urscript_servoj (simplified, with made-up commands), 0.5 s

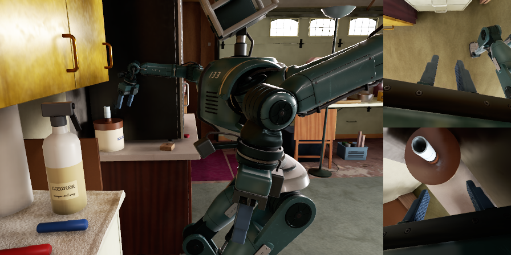R joints 124 81 -118 85 -98 78 35, 476 -579 241, 32 -19 -93, -53 -85 -1, 70. L joints 60 144 -76 138 -72 60 -28, 157 461 189, 16 -5 -99, -34 -94 0, 32. Torso joints 307. Base. Camera 278 844 462, -11 -96 -24, -99 11 -1
right: servoj([2.1604, 1.4146, -2.0576, 1.4779, -1.7054, 1.3532, 0.6152])
right: rq_move(92)
left: servoj([1.0391, 2.5189, -1.3282, 2.4119, -1.2574, 1.0481, -0.4826])
left: rq_move(180)
set_torso([0.307])
set_base([0.000, 0.000, 0.0000])

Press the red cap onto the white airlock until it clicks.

right: servoj([2.2303, 1.9558, -1.9606, 1.9719, -1.8248, 1.4236, 0.3864])
left: servoj([1.0388, 2.5179, -1.3320, 2.4126, -1.2613, 1.0445, -0.4812])
set_torso([0.308])
set_base([0.000, 0.000, -0.0002])
